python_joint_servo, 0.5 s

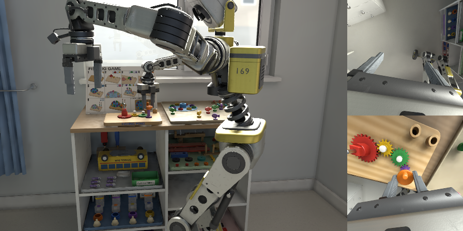R joints 81 50 -94 92 -96 79 72, 475 -262 844, 0 0 -100, -49 -87 0, 40. L joints 30 106 -16 108 108 -100 13, 308 466 1061, 0 0 -100, 0 -100 0, 110. Torso joints 387. Base. Camera -246 1175 1197, 36 -90 -24, -93 -37 1
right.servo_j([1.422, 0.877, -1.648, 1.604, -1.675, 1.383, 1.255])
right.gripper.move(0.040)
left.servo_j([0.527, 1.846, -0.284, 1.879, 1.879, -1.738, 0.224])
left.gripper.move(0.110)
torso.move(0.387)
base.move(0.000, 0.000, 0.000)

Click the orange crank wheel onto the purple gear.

right.servo_j([1.409, 0.873, -1.653, 1.596, -1.681, 1.371, 1.252])
right.gripper.move(0.030)
left.servo_j([0.517, 1.841, -0.271, 1.876, 1.877, -1.743, 0.227])
